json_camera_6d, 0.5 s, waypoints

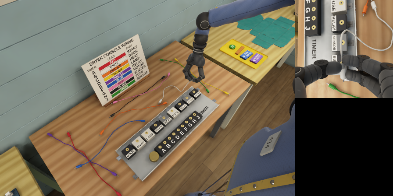R 280 -109 1204, -6 85 52, -60 -45 66, 3, tips 0 -15 158, 15 6 160, -15 14 161. Base. Camera 1031, -2 -60 -80
{"arm": {"position": [0.280, -0.109, 1.204], "rotation": [-0.799, 0.273, -0.536, -0.598, -0.451, 0.663], "gripper": 0.003, "thumb": [0.000, -0.015, 0.158], "index": [0.015, 0.006, 0.160], "middle": [-0.015, 0.014, 0.161]}, "base": [0.000, 0.000, 0.000]}

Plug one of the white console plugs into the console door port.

{"arm": {"position": [0.181, -0.031, 1.134], "rotation": [-0.658, 0.081, -0.748, -0.737, -0.272, 0.619], "gripper": 0.000, "thumb": [0.000, -0.009, 0.155], "index": [0.015, 0.002, 0.158], "middle": [-0.015, 0.008, 0.158]}, "base": [0.000, 0.000, 0.000]}
